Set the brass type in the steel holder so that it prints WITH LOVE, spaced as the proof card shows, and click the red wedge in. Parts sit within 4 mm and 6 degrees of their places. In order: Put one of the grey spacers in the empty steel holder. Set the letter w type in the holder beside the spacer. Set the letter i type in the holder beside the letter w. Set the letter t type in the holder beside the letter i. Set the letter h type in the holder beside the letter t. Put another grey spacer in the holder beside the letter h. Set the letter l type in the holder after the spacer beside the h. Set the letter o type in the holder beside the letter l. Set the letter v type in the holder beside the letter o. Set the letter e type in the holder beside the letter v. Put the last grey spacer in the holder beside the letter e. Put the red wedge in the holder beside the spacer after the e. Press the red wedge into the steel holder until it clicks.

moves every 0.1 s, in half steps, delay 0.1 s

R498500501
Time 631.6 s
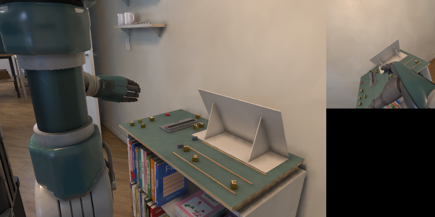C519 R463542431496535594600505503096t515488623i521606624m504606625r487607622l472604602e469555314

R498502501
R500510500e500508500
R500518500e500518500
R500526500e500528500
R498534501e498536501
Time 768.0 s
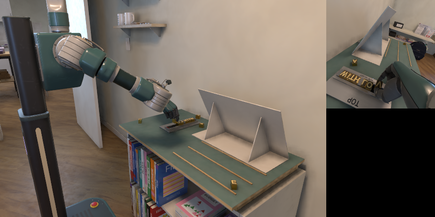C519 R517613536530593520556500417011t515528624i515563626m507545563r490542556l478541551e495562466

hold
hold
R498504502509498504500
R499510504517496509500
R500518502515496509500
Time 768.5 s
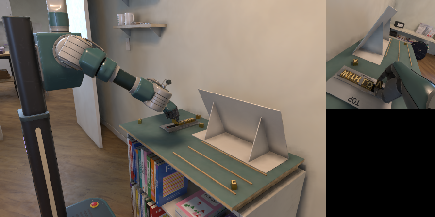C519 R517614536528593523557502418011t515528624i515563626m507545563r490542556l478541551e495562465

R500524500507498503500
R498520498
R498512498
R502506500496500497500
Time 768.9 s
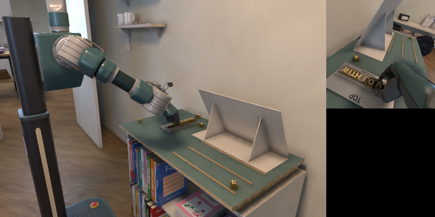C519 R517618536524592529558510420011t515528624i515563626m507545563r490542556l478541551e494564461

R504504503491500494500
R502502509489500492500
R502502509489500492500
R499504506491500492500
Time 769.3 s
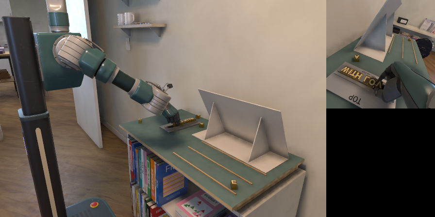C519 R518620537527593525559504419011t515527624i515563626m507545563r490542556l478541551e493564464

R495504503495500495500
R495502503
hold
hold
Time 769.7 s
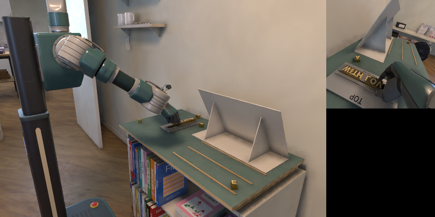C519 R518621538531593521559499419011t515528624i515563626m507545563r490542556l478541551e492565467

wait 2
Rt501505499i501494499
Rt500499500i500499500
Ri500501500
Rt500498500i500501500
